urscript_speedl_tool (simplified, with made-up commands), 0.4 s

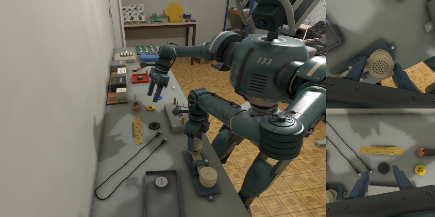R -53 453 829, -32 94 -14, -41 0 91, 58. L 123 554 621, 0 100 0, 57 0 82, 65. Base. Camera 629, -1 53 85, 100 1 0

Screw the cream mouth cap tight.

right: speedl(in_tool([0.000, 0.000, 0.000, 0.00, 0.00, 0.00]), a=5)
right: rq_move(122)
left: speedl(in_tool([0.001, 0.000, 0.000, 0.01, 0.00, -1.92]), a=5)
left: rq_move(105)
set_base([0.000, 0.000, 0.000])
